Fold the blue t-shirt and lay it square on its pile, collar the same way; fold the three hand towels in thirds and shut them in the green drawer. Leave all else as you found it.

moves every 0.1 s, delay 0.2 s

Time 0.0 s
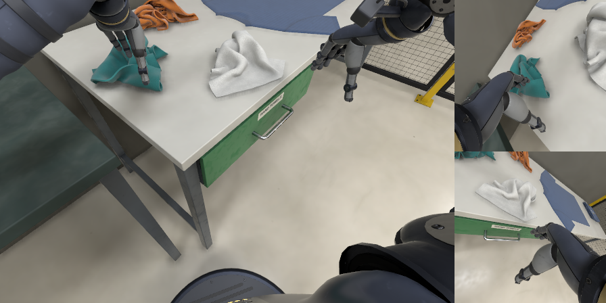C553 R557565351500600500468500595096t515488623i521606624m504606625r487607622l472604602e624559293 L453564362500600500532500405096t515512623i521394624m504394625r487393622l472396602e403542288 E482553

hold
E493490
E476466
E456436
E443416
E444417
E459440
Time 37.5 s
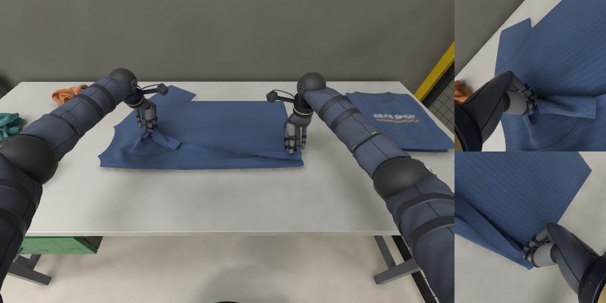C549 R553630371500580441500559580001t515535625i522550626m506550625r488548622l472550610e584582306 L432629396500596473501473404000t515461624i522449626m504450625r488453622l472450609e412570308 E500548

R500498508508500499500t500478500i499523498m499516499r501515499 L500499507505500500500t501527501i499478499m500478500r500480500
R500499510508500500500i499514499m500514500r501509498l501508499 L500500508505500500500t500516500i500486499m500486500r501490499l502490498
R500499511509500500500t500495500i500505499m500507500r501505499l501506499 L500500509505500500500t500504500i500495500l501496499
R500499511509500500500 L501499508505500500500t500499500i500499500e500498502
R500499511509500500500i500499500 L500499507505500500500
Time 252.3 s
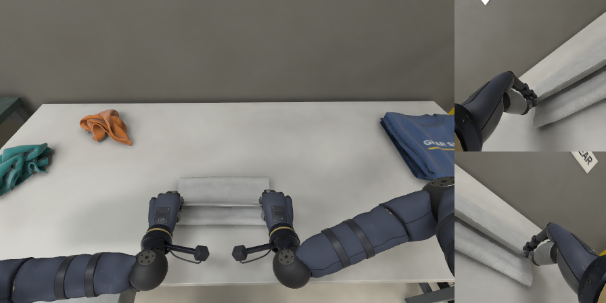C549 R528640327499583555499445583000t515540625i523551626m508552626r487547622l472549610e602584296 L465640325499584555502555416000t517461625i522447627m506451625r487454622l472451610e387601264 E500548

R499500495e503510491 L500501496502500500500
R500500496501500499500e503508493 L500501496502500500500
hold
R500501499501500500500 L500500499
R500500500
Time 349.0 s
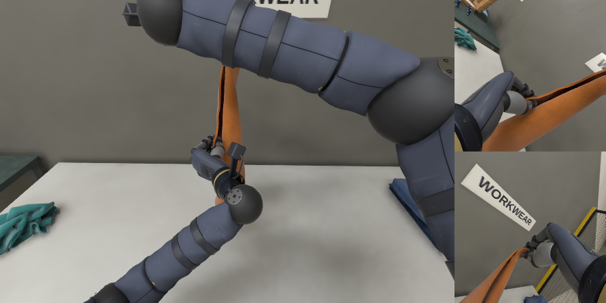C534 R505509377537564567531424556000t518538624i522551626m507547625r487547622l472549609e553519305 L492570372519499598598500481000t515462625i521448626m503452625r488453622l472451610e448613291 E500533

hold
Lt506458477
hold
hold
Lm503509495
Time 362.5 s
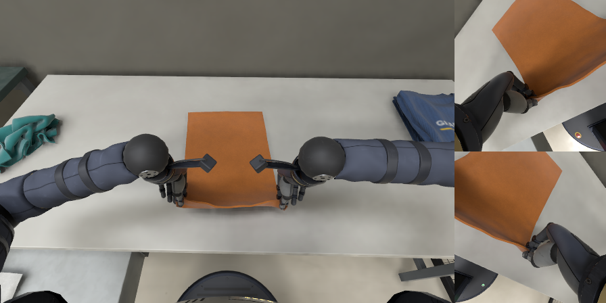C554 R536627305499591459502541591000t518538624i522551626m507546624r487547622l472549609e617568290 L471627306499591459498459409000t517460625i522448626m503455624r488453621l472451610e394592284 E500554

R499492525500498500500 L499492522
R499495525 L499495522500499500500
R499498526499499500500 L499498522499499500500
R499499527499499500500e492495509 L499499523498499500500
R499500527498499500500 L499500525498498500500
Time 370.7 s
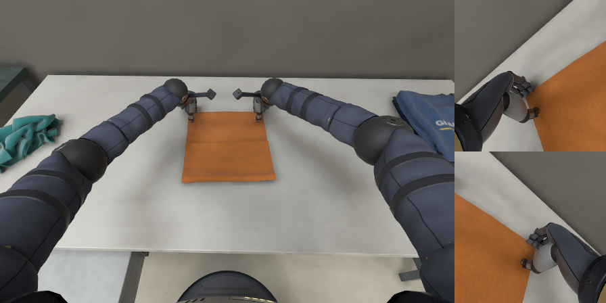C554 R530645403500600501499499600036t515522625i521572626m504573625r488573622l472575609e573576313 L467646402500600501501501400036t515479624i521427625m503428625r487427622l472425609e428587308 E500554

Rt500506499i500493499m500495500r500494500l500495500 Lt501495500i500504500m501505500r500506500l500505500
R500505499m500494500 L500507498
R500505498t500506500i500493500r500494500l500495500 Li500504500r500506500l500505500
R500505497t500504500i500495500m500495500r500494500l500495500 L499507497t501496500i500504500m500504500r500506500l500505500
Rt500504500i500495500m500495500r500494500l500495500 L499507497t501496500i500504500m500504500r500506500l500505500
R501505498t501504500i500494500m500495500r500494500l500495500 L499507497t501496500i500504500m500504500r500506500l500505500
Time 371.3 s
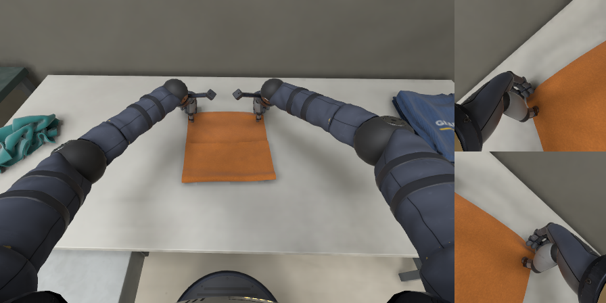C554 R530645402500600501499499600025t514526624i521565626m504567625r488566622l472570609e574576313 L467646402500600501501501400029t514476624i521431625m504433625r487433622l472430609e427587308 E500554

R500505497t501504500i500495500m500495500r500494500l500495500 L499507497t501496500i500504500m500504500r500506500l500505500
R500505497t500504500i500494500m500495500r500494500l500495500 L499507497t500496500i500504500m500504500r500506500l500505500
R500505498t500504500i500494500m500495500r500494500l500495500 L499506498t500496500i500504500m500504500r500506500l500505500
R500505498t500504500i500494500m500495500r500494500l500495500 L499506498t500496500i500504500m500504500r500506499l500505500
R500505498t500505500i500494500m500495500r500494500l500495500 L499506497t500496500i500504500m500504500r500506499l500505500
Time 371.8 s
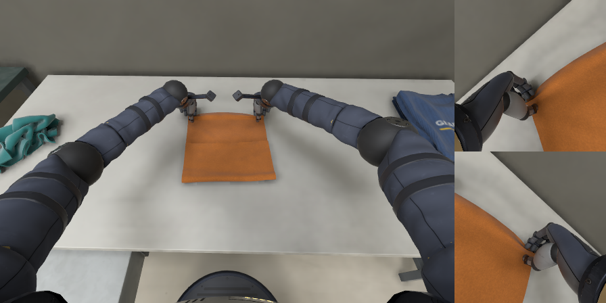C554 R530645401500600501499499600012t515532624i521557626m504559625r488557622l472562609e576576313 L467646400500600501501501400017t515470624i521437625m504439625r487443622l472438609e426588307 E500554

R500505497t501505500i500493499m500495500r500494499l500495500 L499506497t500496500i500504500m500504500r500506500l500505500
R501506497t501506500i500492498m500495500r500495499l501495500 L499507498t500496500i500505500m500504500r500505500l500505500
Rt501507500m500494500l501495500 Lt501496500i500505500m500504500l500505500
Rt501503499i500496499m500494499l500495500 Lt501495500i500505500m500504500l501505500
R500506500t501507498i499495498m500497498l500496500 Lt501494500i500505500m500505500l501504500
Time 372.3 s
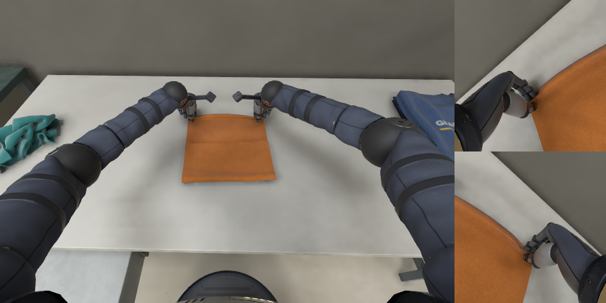C554 R530645400500600501499499600004t514534625i522552626m504553626r487548621l472554609e577576312 L467646399500600501501501400007t514466624i521443625m504445625r487452622l472446609e425588306 E500554

Rt501512497i499492497m500496498 Lt500497500i500506500m500505500
Rt502517495i499490496 Lt500499499i500506499m500506500
Rm501495498 Lt500496499i499506498m500504499
Rt502517495 Lt501490497i499504498m500502498
Lt502485496i499505498m500502498
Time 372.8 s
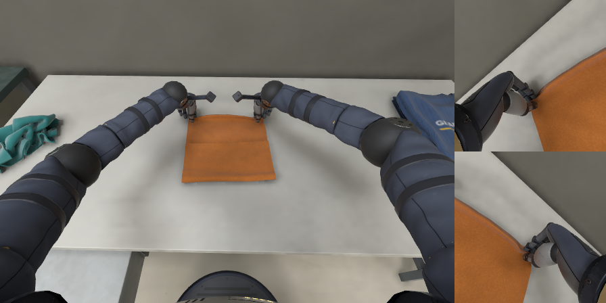C554 R530645400500600500499500600002t514534626i522550626m503552626r487547621l472549609e576576312 L467645399500600501501501400002t515466625i522448626m504448626r487453621l473451609e425588306 E500554

Lt502483496i499506498m500503498
R500502499t502526490i497487494m500493496 L499504499t503475491i499512495m500506497
R500496498t504538482i496480490m500489494 L499497498t505464483i498518491m501509495
R501489496t506544477i497477488m501487493 L499489495499499501500t506459478i498522489m501512494
R501480493500499500500i499476488m502488493 L499480492
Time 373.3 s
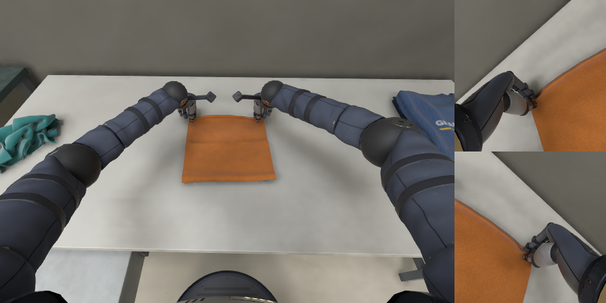C554 R530645399500600500499500600002t514534625i520550625m504552626r487547621l472549609e578576312 L467645398500600500501500400000t515463625i521448626m504448626r487453621l473451609e424588306 E500554

R501475490 L500475489
R501477487 L500476486501500500500i497524489
R501480485502500500500 L501479484502500500500t506460478m502511494
R501481483504500500500 L501481482503500500500i497525488
R501482480504499500500e522491493 L501483480504500500500t506459478
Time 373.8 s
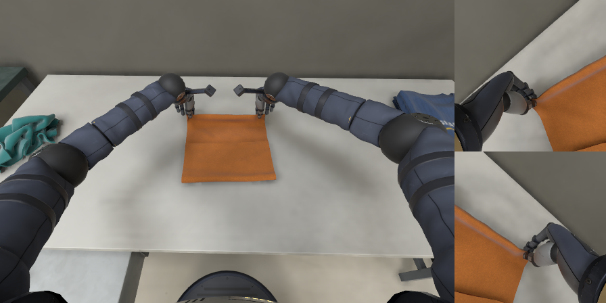C554 R530635394500600500499500600001t515536625i521552626m508552626r487547621l472549609e584572311 L467635394500600501502501400000t515461625i521447626m503450625r487453621l473451609e418587304 E500554

R501484478504499500500 L501485477504500500500m501512494
R501488476505500500500 L502488476505499500500e482501490
R501492475506500500500 L502491475506499500500
R502494474507499500500 L501494473507500500500
R502495473508499500500 L501496473508500500500
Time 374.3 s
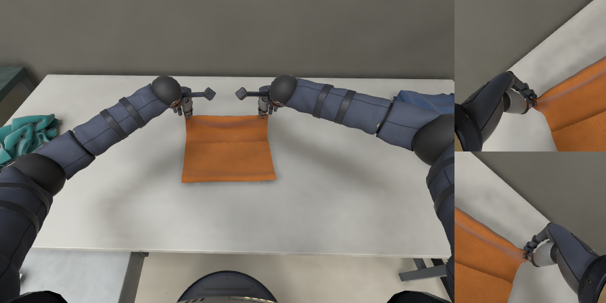C554 R531626384500600509498491600001t516536625i521552626m508552626r487547621l472549609e596569306 L467626382499600509502509400000t515461625i522447626m506450626r487453621l473451609e408587299 E500554

R501497473508500500500 L501498472508500501500
R501500473508500501500 L502499472508500501500
R501504474509500501500e513507487 L502503473509500500500
R501507474509499500500 L501507474509500500500
R501510474509499500500 L501510474509500500500
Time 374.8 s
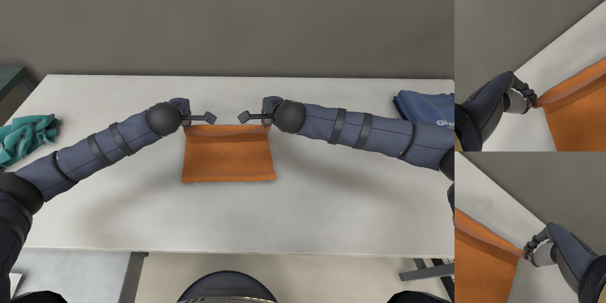C554 R532623369499597524498476597001t516537625i521552626m508552626r487547621l472549609e606572299 L468624368499597524503524403000t516461625i522447626m507449626r487453621l473451609e400592290 E500554

R501513475509500500500 L501513474509500501500t505460477
R501514476510500500500 L502514475509500501500e494511482
R501515477509500500500 L501515477509499500500e495510482
R501517479509500500500 L501517479509500500500e497511481
R501519480509500500500 L501519479509500500500e498512481
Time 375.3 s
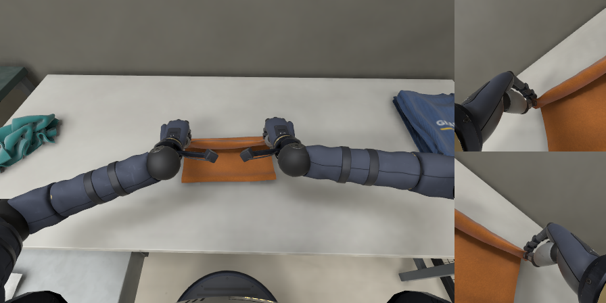C554 R532629356499591542497458591000t516537625i521553626m508552626r487547621l472549609e610580291 L469629354498591541502541409000t516460625i522447627m507449626r487453621l473451609e396598280 E500554

R501518482507500500500 L501518482508500500500
R501514487505500500500 L501514488505500500500
R500509493504500500500 L500509493503500500500
hold
R500501500500500500500
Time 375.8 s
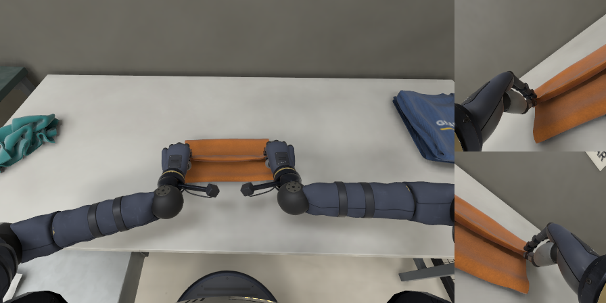C554 R533637347499584554497446584000t516537625i521553626m508552626r488547621l472549609e611588285 L469638345498584554503554416000t516460625i522447627m507449626r487453621l473451609e395604271 E500554

hold
R501500500 L500500500
hold
R500499498t504537481i497477489m496489494r500502501l499502500 L500499498t504464481i497522490m498511494r500498501l499498500
R500498494t502518492i499494497m496499497r499509501l498509501 L500498495t502484492i498505497m498500497r500491501l499493501
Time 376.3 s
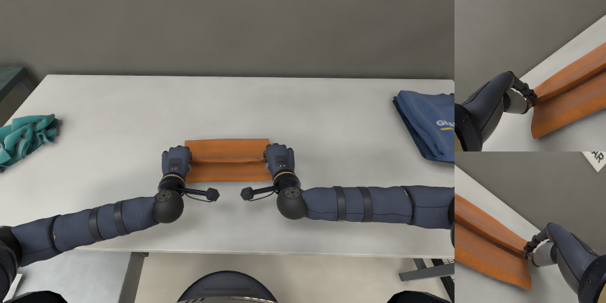C554 R533638346499583555497445583000t516537625i521553626m509552626r488547621l472549609e611589284 L469639344498583555503555417000t516460625i522447627m507449626r487453621l473451609e394604269 E500554

R500498491t500495499i500511500m497512499r499521502l499516501 L500497492t500507499i499490499m498488500r500479502l499481501
R500498487t500486500i499516500m500512499r500516500l500518500 L501497488500501500500t500516500i500485499m500485500r500480500l500479500
R500498485499500501500t500483500i499519499m500516499r501509499l501512499e503498498 L501498486t500519500i500484498m500485499
R500498485498500501500t500488500i500510499m500509500r501506499l501507499 L501498485499500500500i500490499m500489499l501493499
R500498486496499500500t500496500i500503499l501505500 L500498485496500500500t500504500i500497500m500495500
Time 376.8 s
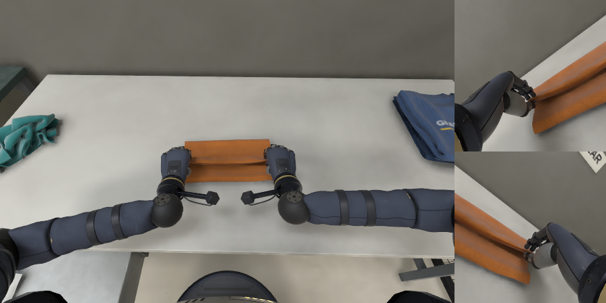C554 R533637342499583555497445583012t515534624i521561626m504562625r487564623l471564610e612589283 L469638341498584555502555417011t515465624i521439626m504439626r487435623l472434610e394605268 E500554

R500497485494499499500i500498500r500504500l501503500 L501497485494501500500
R499494486493500499500t500501500 L502494487492501500500
R498491487491499499500t500501500i500499500m500499500 L502491487491501501500i500501500
R498489491490499499500 L502489490490500501500e500495510
R498489496489499499500 L503489495489501500500
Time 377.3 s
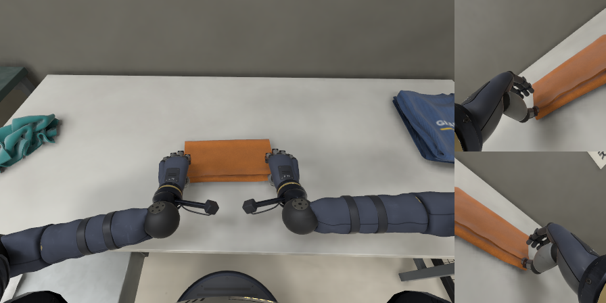C554 R533636334498588548497452588033t515523624i521570626m504571625r488570622l473572609e614588282 L470636332499588548501548412032t515477624i521430625m504430625r487430622l472427609e392604266 E500554

R497491499488498499500 L504490500488502500500
R496491501488498499500 L504491502488502500500
R496491503487498499500 L504492503487502501500
R496492504487498499500e498484513 L504492504487502501500
R496493505489498499500 L504492505489502500500
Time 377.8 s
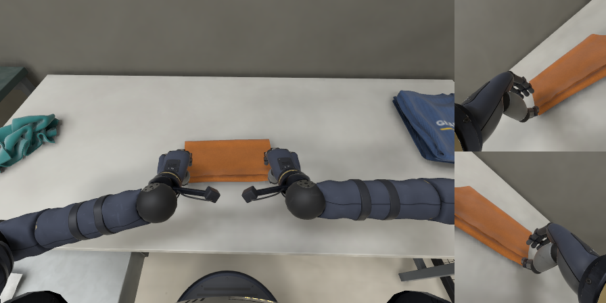C554 R531631331499596529493471596031t515524624i521570625m504570625r488570622l473572609e614582285 L472631329499596529499529404031t515477624i521430625m504430625r487430622l472427609e393601272 E500554

R497495504492498499500 L503494505492502500500
R498496503495499500500 L502497503495501500500
hold
hold
L500500500500500500500
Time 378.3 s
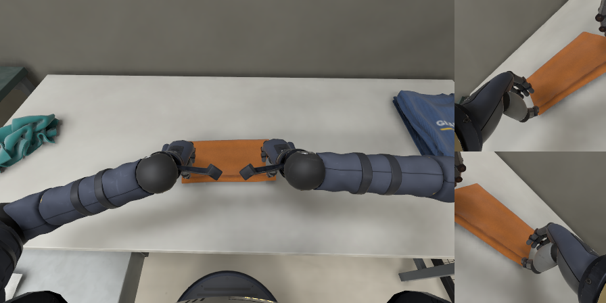C554 R530628332500599511490489599031t515524624i521570625m504570625r488570622l473572609e613577290 L474628331499599511496511401031t515477624i521430625m504430625r487430622l472427609e396599279 E500554

hold
hold
R500503500499500500500t500491500i500509500m500509500r500509500l500509500 L500503500t500509500i500491500m500492500r500491499l500491500
R500507501t500490500i500511500m500511500r500511500l500511500 L500507500t500510500i500490500m500490500r500489499l500490500
R499511501i500509500 L500510501499500500500
R499513502499500500500 L500512502
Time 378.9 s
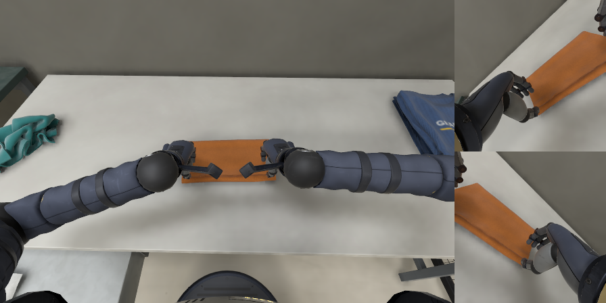C554 R530629332499600510490490599040t515520624i521574625m504574625r488575622l473577610e613577290 L474629331499599511496511401040t515480624i521426625m504426625r487425622l472423610e396599279 E500554

R499513502 L501513503499500500500
R499513502 L501514502
R499514502499500500500 L501513502499500499500
R499514502 L500513502
R499513503499500500500 L500513503499500500500
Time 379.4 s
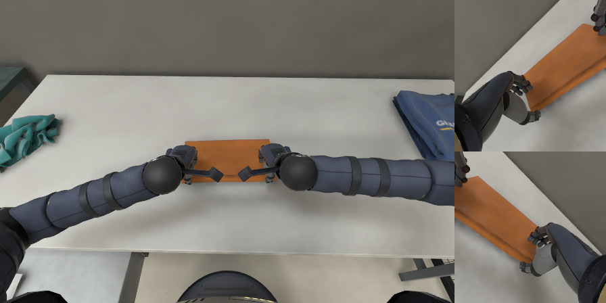C554 R529636333499600508490492599052t515514624i521580625m504581625r488581622l473583609e612580290 L474636332499600509496509400051t515486624i521420625m504420625r487419621l472418609e397601277 E500554

R499513502e497502502 L501513502e501501501
R499510501 L501510501
R499506501 L500507501
R500503501 L500503501
R500501500
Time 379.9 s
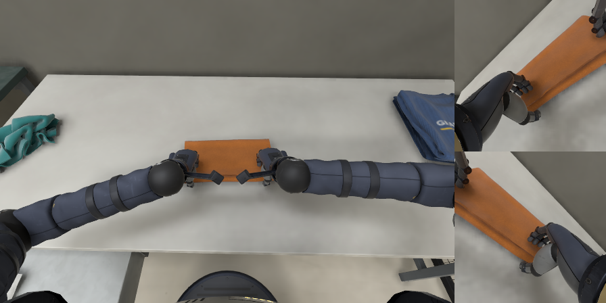C554 R529642334499600507490493599052t515514624i521580625m504581625r488581622l473583609e610582290 L474642333499600507496507400051t515486624i521420625m504420625r487419621l472418609e397602277 E500554

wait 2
R500500500 L500500500
R500501500 L500502500
R500502500 L500505500499500500500
R500503500 L500506500
R500503500 L500505500
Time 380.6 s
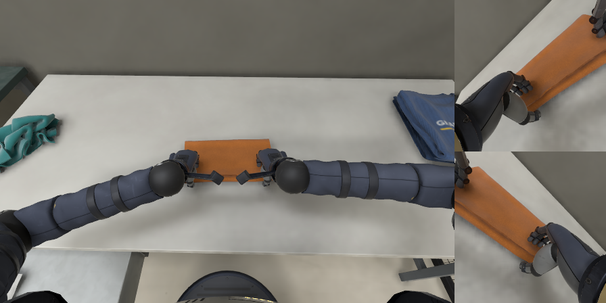C554 R529643335499600507490493599052t515514624i521580625m504581625r488581622l473583609e610582290 L474643333500600508496507400051t515486624i521420625m504420625r487419621l472418609e397602276 E500554

R500503500499500500500 L500505500
R500504500 L500506500i500499500
R500504501 L500506500
L500506500
Rm500500501 L500506500r501500501
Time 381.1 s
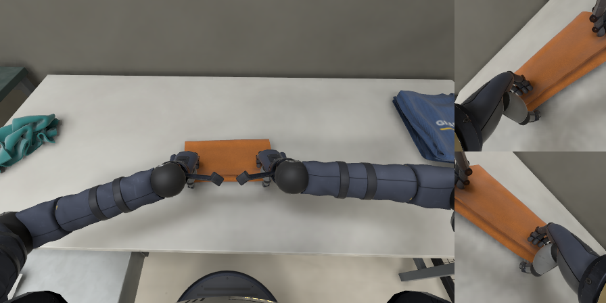C554 R529644335499600507490493599052t515514624i521580625m504581625r488581622l473583609e610583290 L474645334500600507496507400051t515486624i521421625m504420625r487419621l472418609e397603276 E500554

R500504500 Lm500499501
L500506500i500498501
Lm500498501
hold
hold
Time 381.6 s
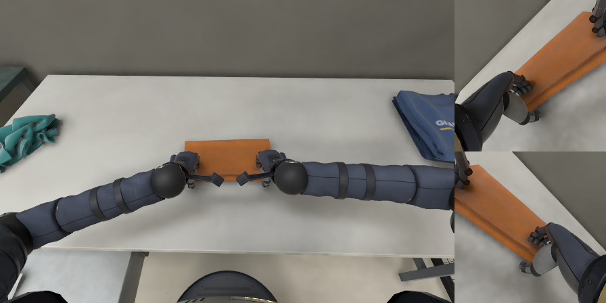C554 R528644335499600507490492599052t515513624i521580625m504580625r488581622l473583609e610583290 L474645334500600508496508400051t515487624i521420626m504420625r488419622l472418609e397603276 E500554

R500503502t500505500i500495500m500495500r500495500l500496500 L500506501t500495500i500505500m500504501r500505500l500504500
R500503503 L500506503
R500504504t500505500i500495500m500495500r500495500l500496500 L500506504498500500500t500495500i500506500m500505500r500505500l500504500
R500504504t500504500i500495500m500495500r500495500l500496500 L499507503t500496500i500506500m500505500r500506500l500504500
R501503504t500504500i500495500m500495500r500495500l500496500 L499506503t500496500i500505500m500504500r500506500l500504500
R501504505i500495500m500496500r500495500l500496500 L499506504i500505500m500504501r500506500l500504500
R501504505t500504500i500495500m500496500r500495500l500496500 L499506504t500496500i500505500m500504501r500506500l500505500
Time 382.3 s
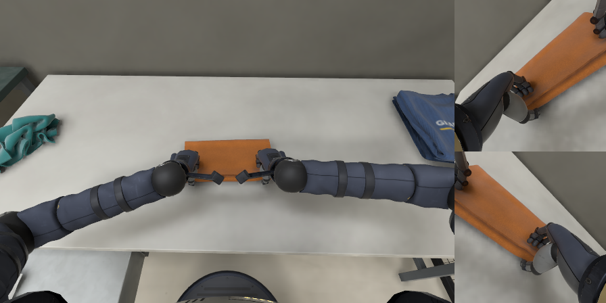C554 R528644337499600508490492599041t515519624i521575625m504575625r488575622l473578609e609583291 L474645336500600509496509400040t515481624i521427625m504426625r488425622l472423609e398603277 E500554

R501504505i500496500m500496501r500495500l500496500 L499506503t500496500i500505500m500503501r500506500l500505500
R501504505t500504500i500496500m500497501r500495500l500495500 L499506504t500496500i500505500m500504501r500506500l500505500
R501504505t500504500i500496500m500497501r500495500l500495500 L499506504t500495500i500505500m500504501r500506499l500505500
R501504505t500504500i500497500m500496500r500495500l500495500 L499506504t500495500i500504500m500504501r500506499l500505500
R501504505t500504500i500497501m500497501r500495500l500495500 L499505504t500495500i500504500m500504501r500506500l500505500
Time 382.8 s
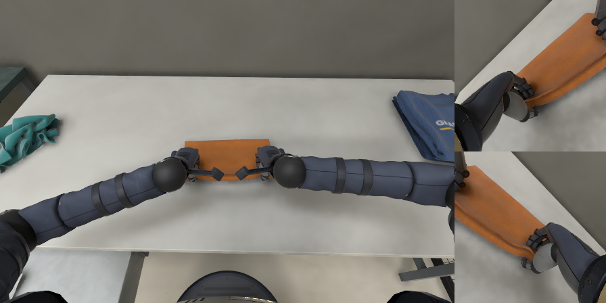C554 R528644339499600507490493599029t515523624i521567625m504567625r488567622l472571609e609583291 L474645338500600508496508400027t515477624i521435625m504434625r488434622l472430609e398603278 E500554

R501505504t500505500i500497501m500497501r500495500l500495500 L499505503t500495500i500504501m500504501l500506500
Rt499505500i500497501m500497501r500495500l500494500 Lt500494500i500503501m500504501r500505500l500506500
R502504501t499505500i500496500m500497501r500495500l500494500 L499505500t500494499i500504500m500504500r500506500l500506500
Rt500506500i500495500m500496501r500495500l500494500 L499505500t500492499i500506500m500505500r500506500l500506500
Rt500506500i500495500m500496501r500495500l500494500 Lt500497499i500506500m500505500r500506500l501506500
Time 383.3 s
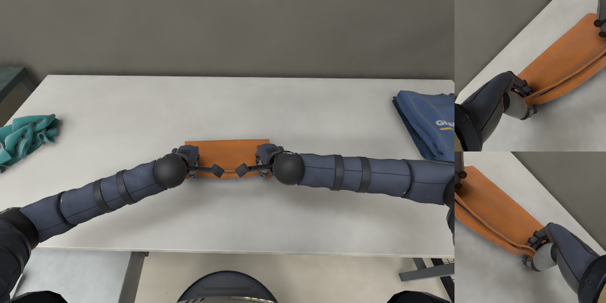C554 R528644341499600507490493599016t515529625i521559625m504560625r488559622l472563609e608583292 L474644339500600508496508400015t515472625i521442626m504441625r488441622l472439609e399602279 E500554

Rt500507500i500494500m500495500r500495500l500494500 Li500507500m500501500r500507499l501506500
Rt500503499i500493499m500494499r500494500l500494500 Lt500492498i500504498m500502499r500505499l500505500
Rt500502499i500494499m500494499r500494500l501494500 Lt500486497i500506497m500503498
Ri500498499m500494500r500494499l501495500 Lt500484496i500506497m500504499
Rt500506499i500497499m500499500 Lt500484496i500505497r500502500l500501500
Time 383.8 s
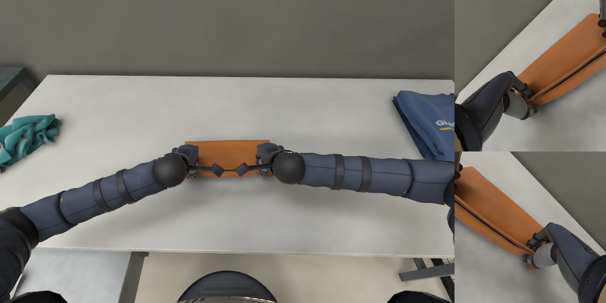C554 R528644341499600507490493599010t515531626i521556627m504556626r487552622l472554610e608582292 L474644340500600508496508400012t516472625i521447626m504444625r487450622l472448610e399602279 E500554

Rt500511498i500495499m500499499 Lt500484496i500505497
Rt501516496i499492498m500498498 Lm501504499l501501500
Rt501516496i499491497m500496498
Rt501516495 Lt500484496r500502499l500501500
Ri499491497 Lm500505499
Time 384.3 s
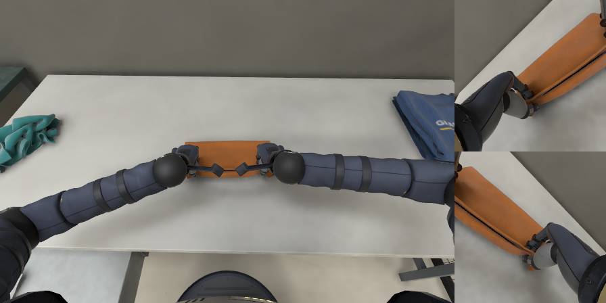C554 R528644341499600507490493599008t515531625i521554627m504554626r487547622l473549610e608582292 L474644340500600508496508400008t516470625i521449626m504444626r487451622l472450610e399602279 E500554

Rt501515496
Rt501518495i499489496m500495498 L499505499t500481495i499507497m500506498
R502501500t503529489i499483493m501492496 L499500500t501469489i498514494m500509496
R502494501t505541480i498476489m501488494 L499493501t503457480i498521490m501512494r501501500
R502485503499501499500t505542479i498475488m501488494 L499484502t504457479i498522489m501512494
R502477503t505541479 L499477502499500500500t504457478m501512494
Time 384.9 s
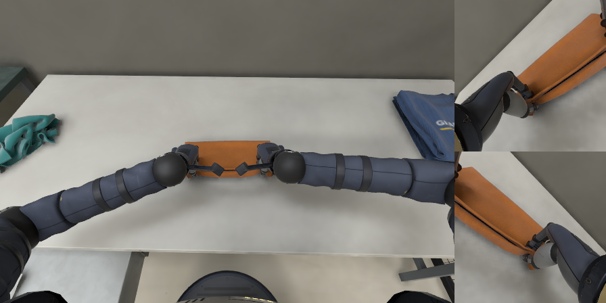C554 R528643341499600507490493599005t515534625i522553626m504553625r487547622l473549610e609582292 L474643339500600507496507400005t516467625i520449626m504447625r487452622l472451610e399602279 E500554

R502474502m501488494 L499473502i498525488
R502474501499500499500t505541479i497474488m501487494 L500473501499500500500
R503474500498501499500e503485505 L502473500498500500500i497527488m501513494
R504473499498501500500t505542478e504483504 L503473499497500500500
R505473497497501500500i497475488m503487494 L504473499497501500500m500513493
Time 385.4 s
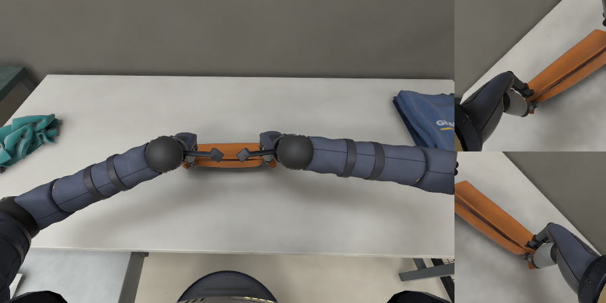C554 R529630341500600505490495599004t515534625i521553626m502552626r487547622l473549610e610577293 L475630340500600505496505400003t517465625i522446627m504447626r487452622l472451610e399599282 E500554

R506473495 L505473497497501500500t503459478m499513493e506489515
R506474495497500499500 L506474496
R507476494497500499500 L506476496497501501500
R507478493496501500500 L507478494496501501500
R508479491495501500500 L507479492495500500500
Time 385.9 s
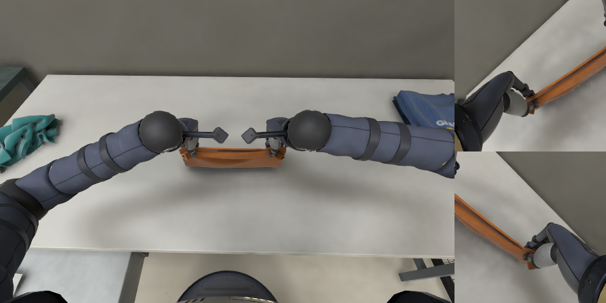C554 R532616339501600501492500600003t515534625i521552626m503551626r487547621l473549610e612569294 L477616338500600501495501400003t518465625i522447627m507447626r488452622l472451610e402594290 E500554

R509480488495501500500i497475487 L508481489495500500500
R509482485494500500500t506544477 L509482487495501500500e509487515
R510483482494500500500 L510483483494501500500e505479517
R510484481494501500500 L510484481494501500500e504475517
R509488483495501500500 L509488484495501500500e504481513
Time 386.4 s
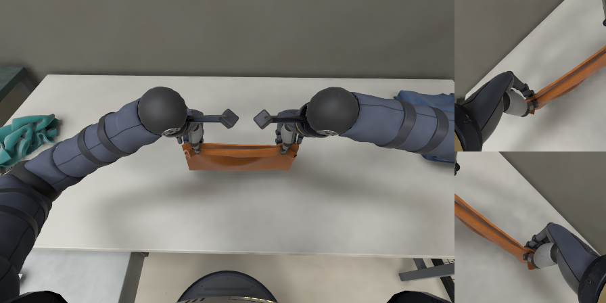C554 R536605332500600492493508599003t515534625i522552626m503551626r487547621l473549610e616563292 L482605332500600492494492401003t518465625i522447626m507448626r488452622l472451610e408590297 E500554

R507492488497500499500 L506492488496500500500e503487509
R503496493498500499500 L503496494e502493505
hold
hold
hold
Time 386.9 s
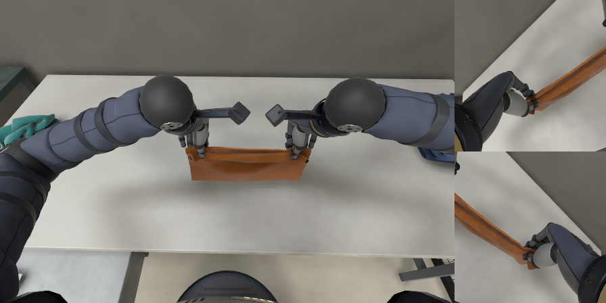C554 R540600325501599486494514599003t515534625i522552626m503551626r487547621l473549610e619559289 L485600326500599485493485401003t518465625i522447626m507448626r488452622l472451610e410581303 E500554

L500500499
R501500500
Lt503458478
hold
hold
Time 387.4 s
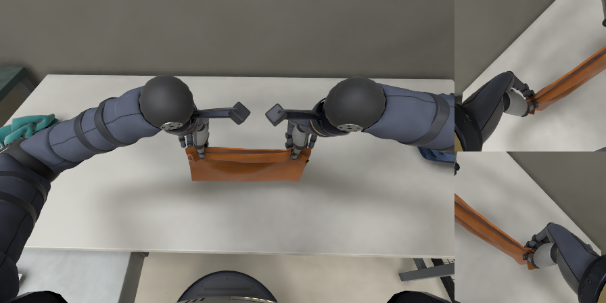C554 R540600325501599486494514599003t515534625i522552626m503551626r487547621l473549610e619559289 L485600326500599485493485401003t518465625i522447626m507448626r488452622l472451610e410581303 E500554

hold
hold
hold
R500500500
hold
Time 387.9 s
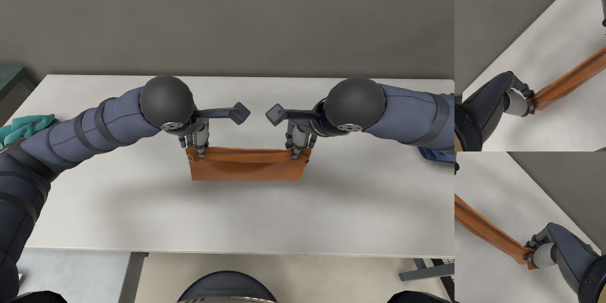C554 R540600325501599486494514599003t515534625i522552626m503551626r487547621l473549610e620559289 L485600326500599485493485401003t518465625i522447626m507448626r488452622l472451610e410581303 E500554

hold
hold
hold
hold
hold
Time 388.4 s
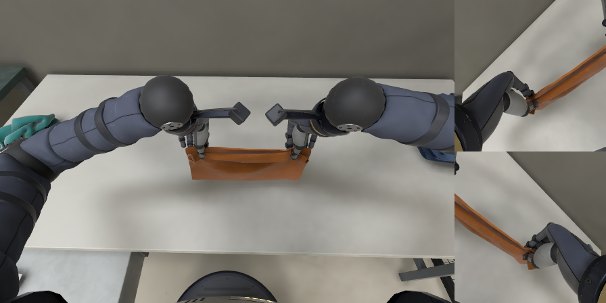C554 R540600325501599486494514599003t515534625i522552626m503551626r487547621l473549610e620559289 L485600326500599485493485401003t518465625i522447626m507448626r488452622l472451610e410581303 E500554

B500500501
B500500505
B500500511
B500500519
B500500526
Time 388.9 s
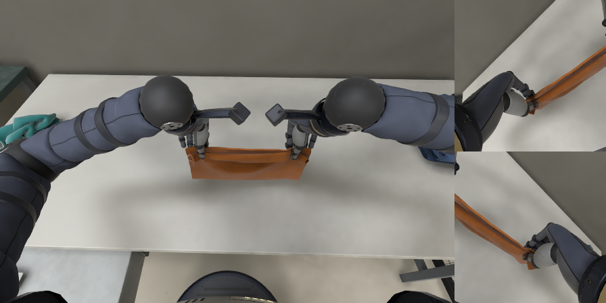C554 R540600325501599486494514599003t515534625i522552626m503551626r487547621l473549610e620559289 L485600326500599485493485401003t518465625i522447626m507448626r488452622l472451610e410581304 E500554

R499500500 L498500500 B500500532
B500500537
B500500543
B500500549
B500500555
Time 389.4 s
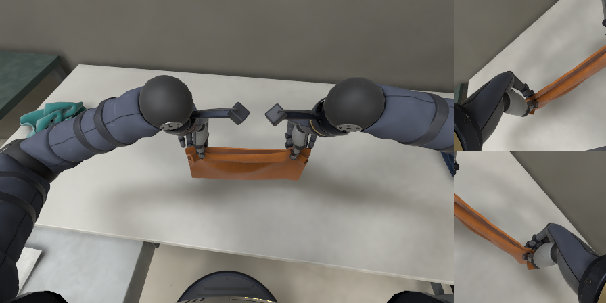C554 R540600325501599486494514599003t516534625i522552626m503551626r487547621l473549610e621559288 L485600326500599485493485401003t518465625i522447626m507448626r488452622l472451610e411581305 E500554

R499499500 B500500560
B500500564
B500500568
R500500500500499500500 L499499499 B500500572
B500500576
